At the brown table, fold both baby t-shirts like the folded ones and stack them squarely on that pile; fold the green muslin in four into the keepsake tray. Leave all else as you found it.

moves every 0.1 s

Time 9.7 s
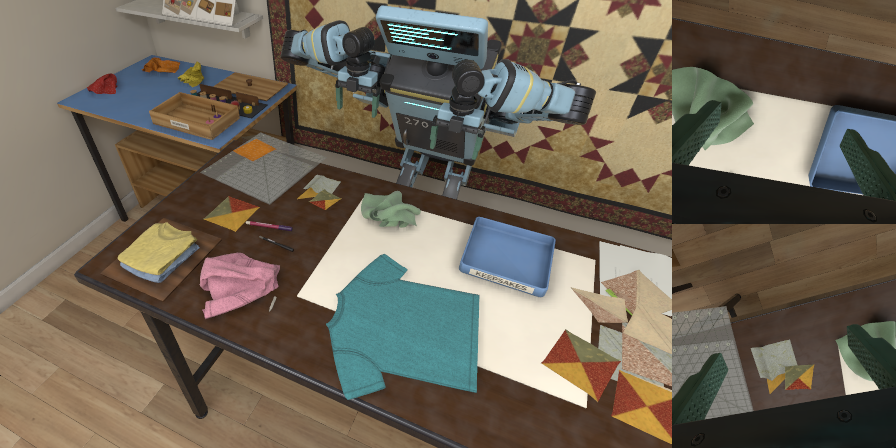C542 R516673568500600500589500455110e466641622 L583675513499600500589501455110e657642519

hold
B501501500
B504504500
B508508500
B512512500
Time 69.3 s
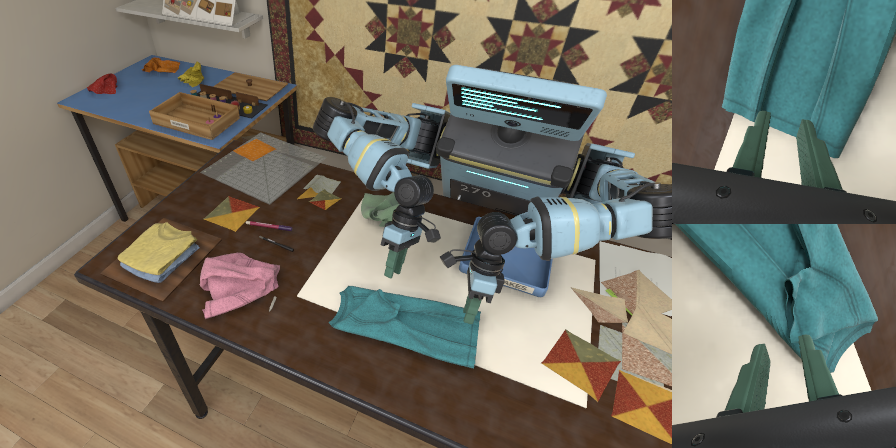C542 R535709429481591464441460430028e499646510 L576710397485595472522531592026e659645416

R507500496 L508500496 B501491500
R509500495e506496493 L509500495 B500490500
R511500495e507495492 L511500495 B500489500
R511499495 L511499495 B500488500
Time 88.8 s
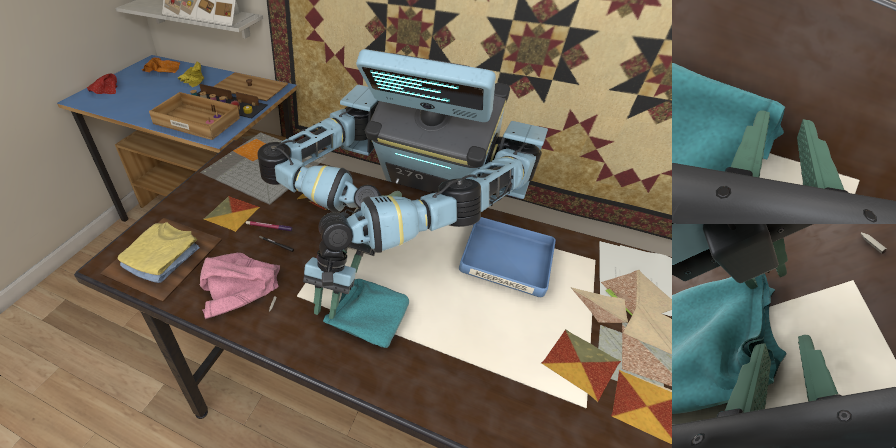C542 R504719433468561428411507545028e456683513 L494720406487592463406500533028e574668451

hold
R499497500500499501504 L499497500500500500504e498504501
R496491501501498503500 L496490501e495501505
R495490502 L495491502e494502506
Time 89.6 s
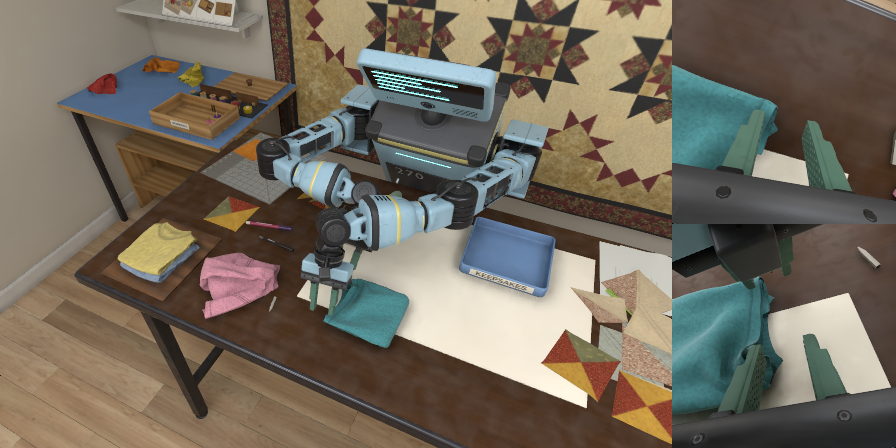C542 R502716433468561428410504543036e455680514 L493717406488592463406500533036e572671452

R500486500501498502500 L500486500
R500488501500498502500 L500489500
L500496500
hold
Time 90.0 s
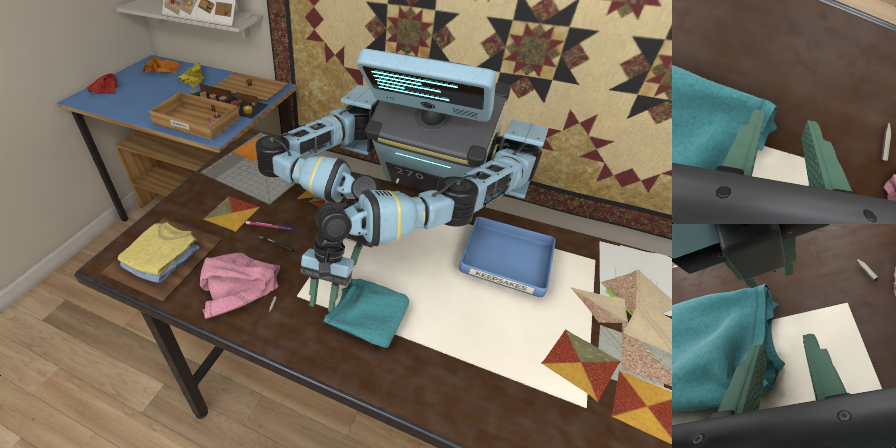C542 R502712434468561427409501541036e455678514 L493713406487592463406500533036e571669453

hold
hold
R501500499 L501499499e500504499
R503500498 L502499498 B500498500
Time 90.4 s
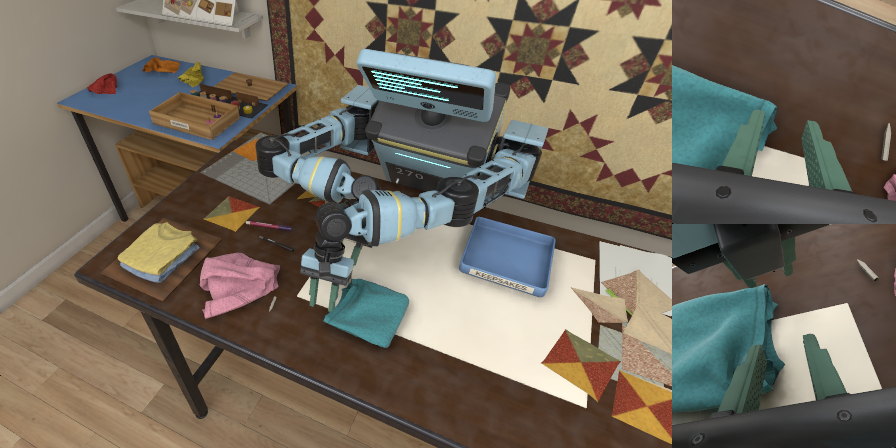C542 R502712433468561427409501541036e455678514 L493713406487592463406500533036e572670452

R504500498 L504501498 B500496500
R505500498 L505500497 B500494500
R506500497 L507500496 B500492500
R508500495 L508500495 B500491500
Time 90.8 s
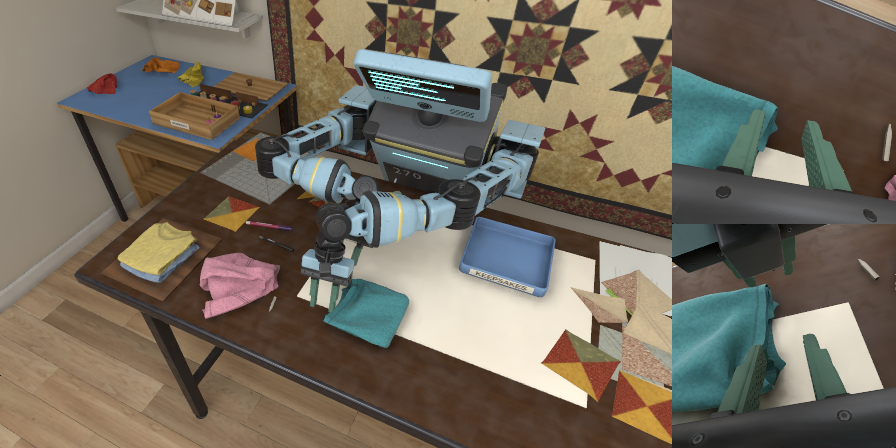C542 R503712433468561427409501541036e454678513 L493713406487592463406500533036e572670451

R509500495 L509500495 B500490500
R511500494 L510500495 B500488500
R511500494e509496491 L511499494 B500487500
R512500494 L511499493 B500486500
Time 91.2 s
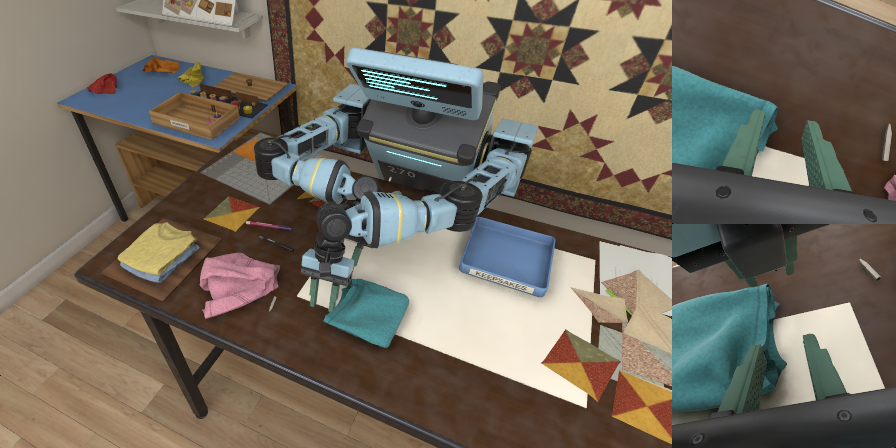C542 R503712433468561427409501541036e454677512 L493713406487592463406500533036e573670449

R513500493 L513500492 B500485500
R514501493 L514501492 B500485500
R514500493 L514500493 B500485500
R514500492 L514500493 B500484500
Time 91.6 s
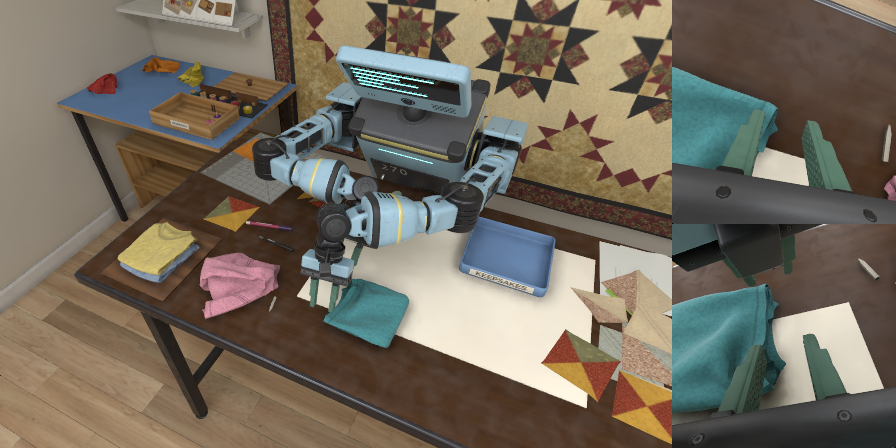C542 R503712433468561427409501541036e453677510 L493713406488592463406500533036e573670447

R514500492 L514500492 B500484500
R514500493 L514500492 B500484500
R514500493 L514500492 B500484500
R514500493 L514499492 B500485500
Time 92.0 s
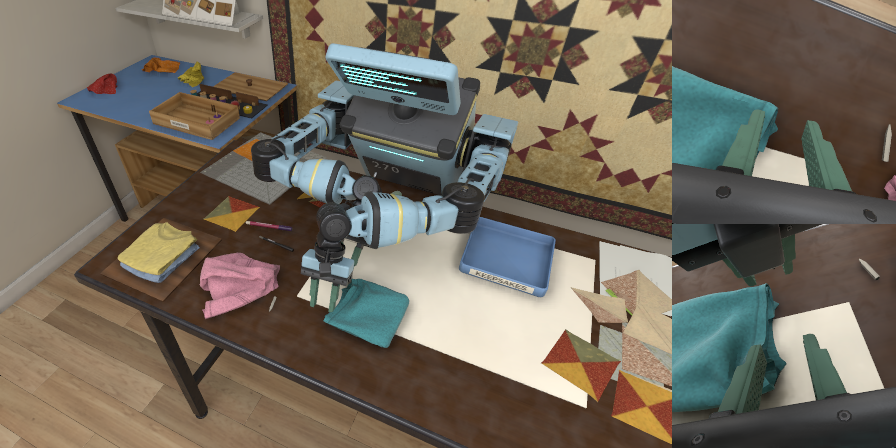C542 R503712433468561427409501541036e452678509 L493713406488592463406500533036e573669447

R512500493 L512500493 B500486500
R512500493 L512500493 B500486500
R511500494 L511500494 B500487501
R510500495 L510500495 B500489500
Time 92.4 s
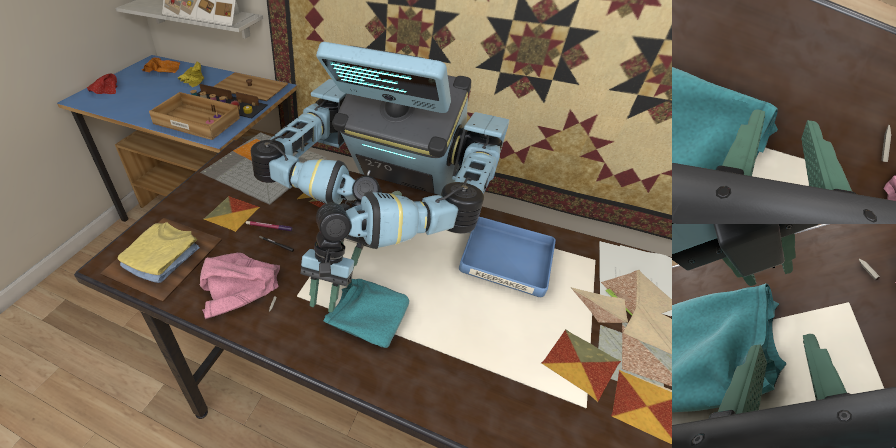C542 R503712433468561427409501541036e452678509 L493713406488592463405500533036e573670447

R509500495 L509500495 B500490500
R509500496 L508500495 B500491500
R506500497e507497496 L506500496 B500493500
R505500497e504496498 L504500498 B500495500
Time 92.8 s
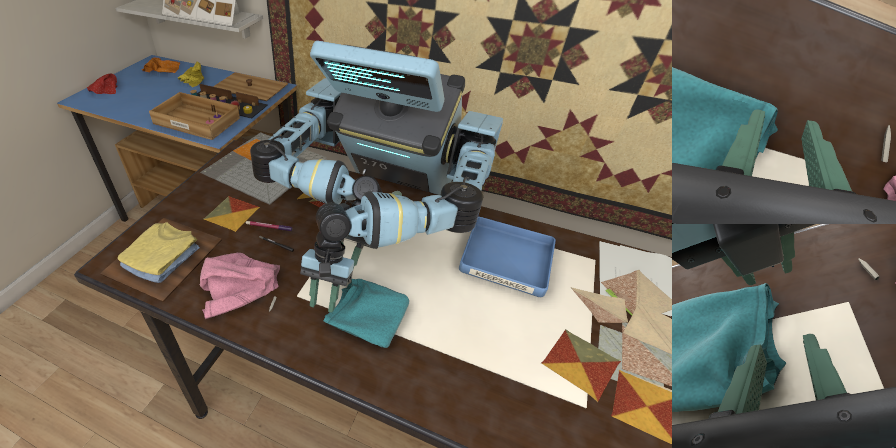C542 R503712433468561427409501541036e452678509 L493713406488592463406500533036e573670448

R504499498 L504500498 B500496500
hold
R500501500
hold
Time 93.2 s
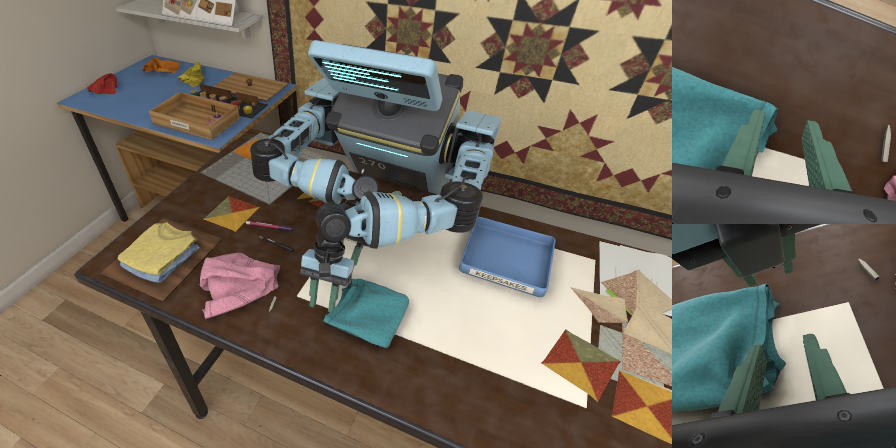C542 R503712433468561427409501541036e452677509 L493713406488592463406500533036e573670448

hold
L500499500
hold
hold
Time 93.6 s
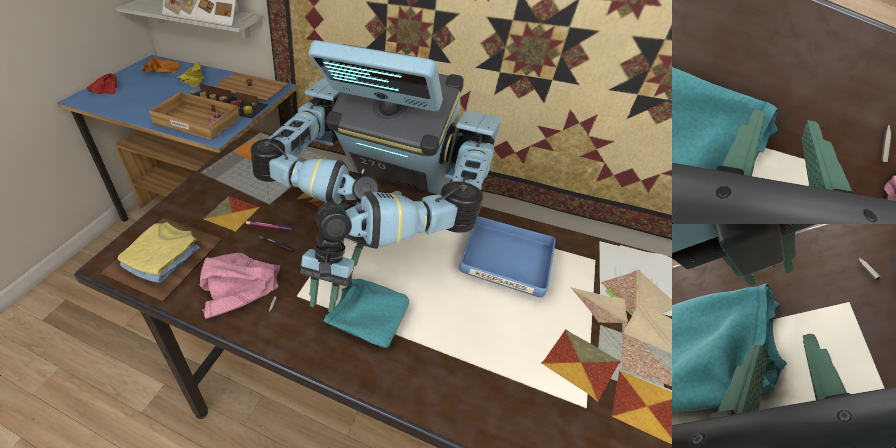C542 R503712433468561427409501541036e452677509 L493713406488592463406500533036e573670448

hold
R504500498504499496506 L503500500505501496505
R509500495509498492513 L507501500510503491510
R511500493511498491500 L508501500512504489500
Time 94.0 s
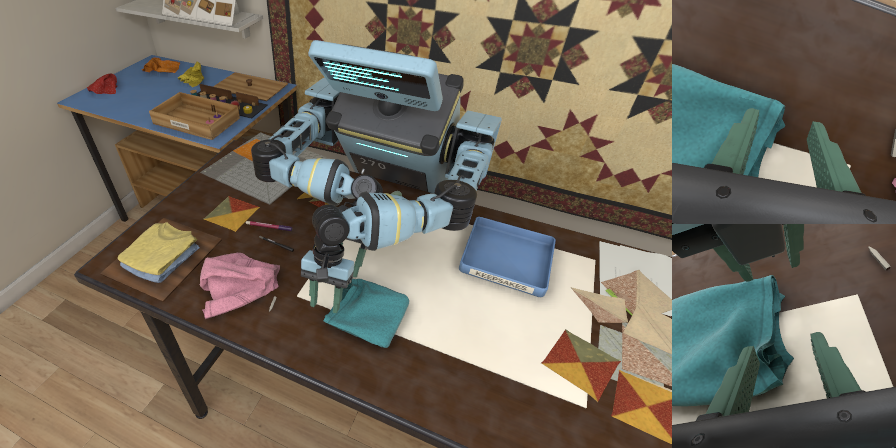C542 R505712432474569433408504540049e453677508 L495713406495596473407505536046e569669449

R512501493511498491505 L508501501512505489504
R510501495510498491500 L507501501511504491500
R508501496508498493500 L506502501509503493500
R505502497505499496500 L504504501506502495500
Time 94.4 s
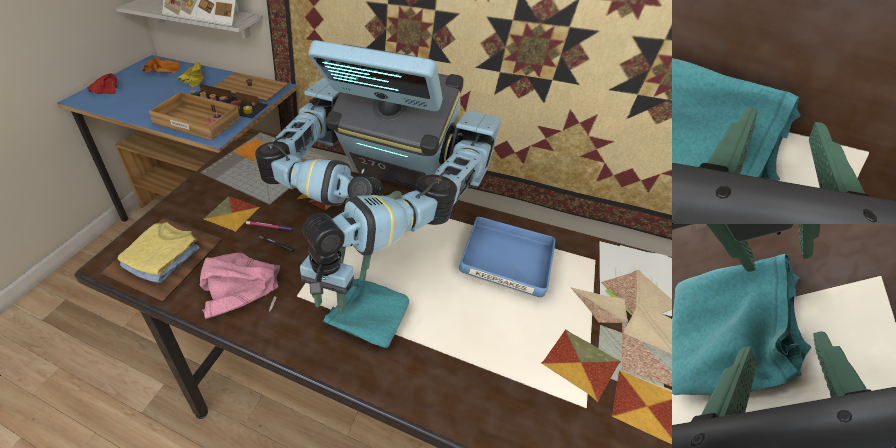C542 R509712430484580443408509539054e457678507 L498713406505599488410510542050e559669455

R502505499502500498500 L502506500
R501508500 L501506500
R500510500 L500504500500500500500
R500507500
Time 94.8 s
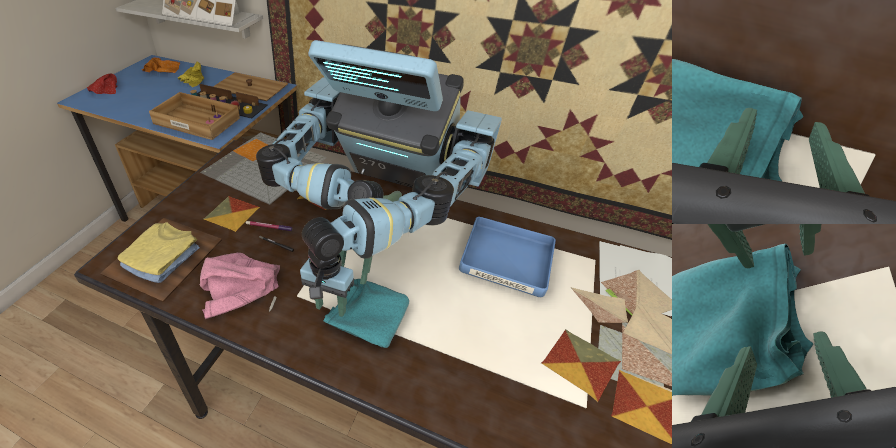C542 R510716430485581443408510539054e457680506 L498715406506599490410510542050e557670455

hold
hold
hold
R500501500497500501500 L499502500
R500502500494500503500 L499504500
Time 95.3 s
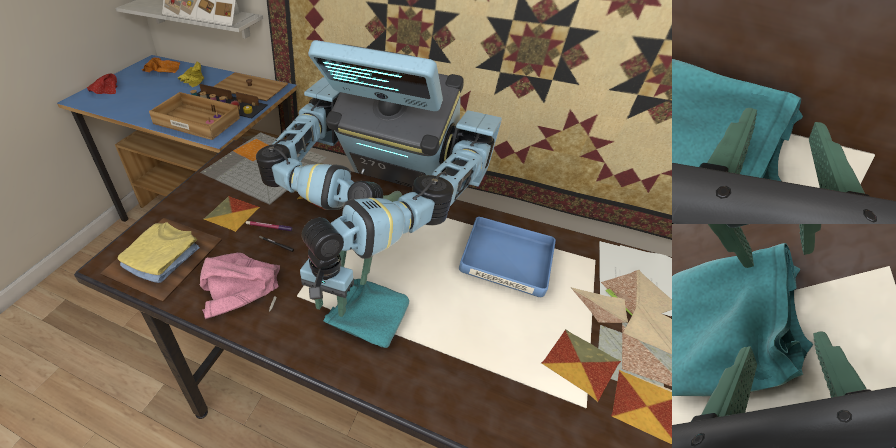C542 R510716430484580442408510539054e457680506 L498716406506599490410510542050e557671456

R499504500493500504500 L499505500
R499504500493501503500 L500505499
R500506500494501503500 L500507500
R501506500495500502500 L499508500
